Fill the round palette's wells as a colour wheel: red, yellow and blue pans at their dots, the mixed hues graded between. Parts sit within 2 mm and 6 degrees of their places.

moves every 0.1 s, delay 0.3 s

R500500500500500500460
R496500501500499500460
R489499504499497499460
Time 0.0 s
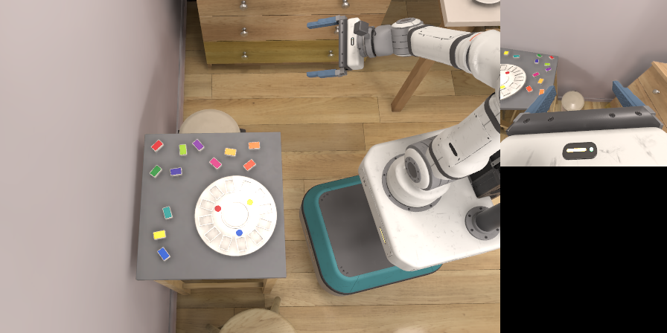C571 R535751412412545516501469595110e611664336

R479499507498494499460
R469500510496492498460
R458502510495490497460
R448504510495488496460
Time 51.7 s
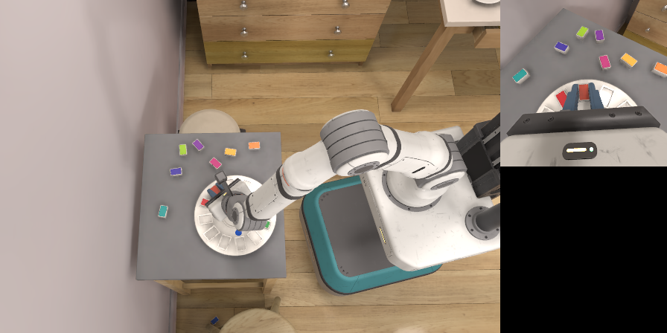C571 R473813341457575550577501564019e544689324

hold
R500500500500500500512
hold
hold
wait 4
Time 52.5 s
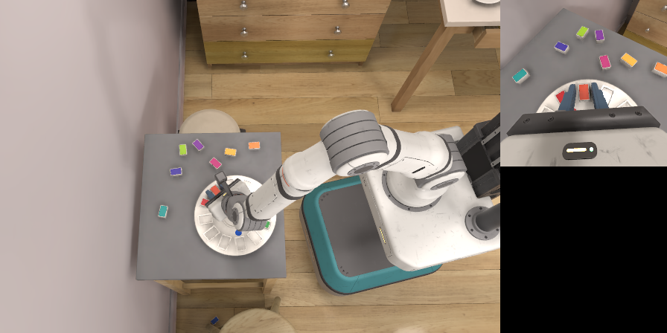C571 R473813341457575550577501564031e544690324

hold
R500494500
R500489501
R499481503
R497479508500500501500
R493482517501499501500
R490490526
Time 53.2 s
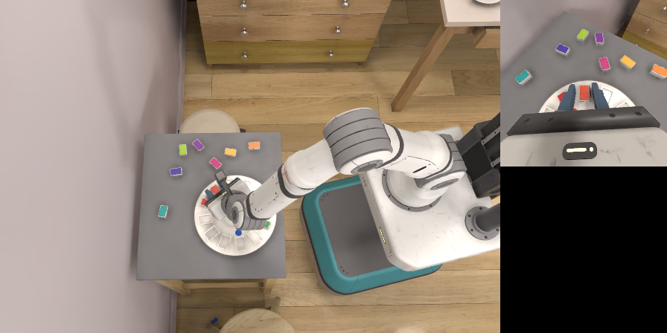C571 R473809342457575550577501564031e547687325

R486496536
R483499542
R482499546501500501500
R481500545
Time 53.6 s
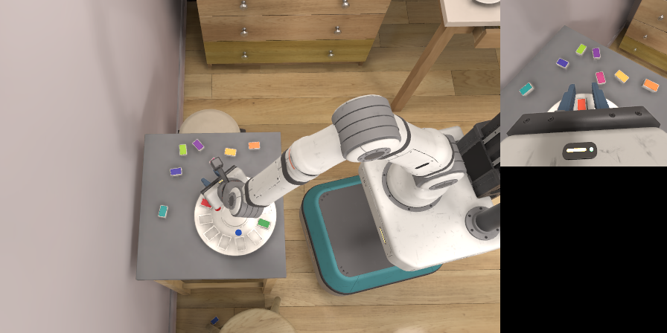C571 R469804351456574550576501565031e548685331

R484504541501499501500
R486507535
R490511525
R493513517
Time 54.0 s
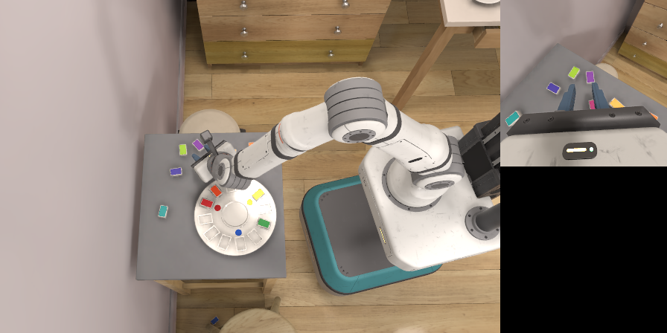C571 R462805369455574551576501565031e544687341

R497512508501500501500
R499509503
R500505500
hold
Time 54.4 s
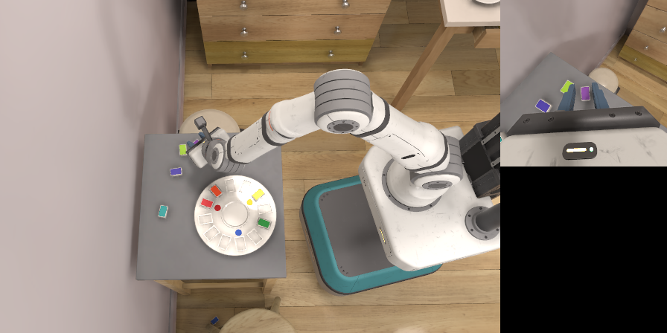C571 R459810377454573551575501566031e540691345

hold
hold
R500505500
R500509500
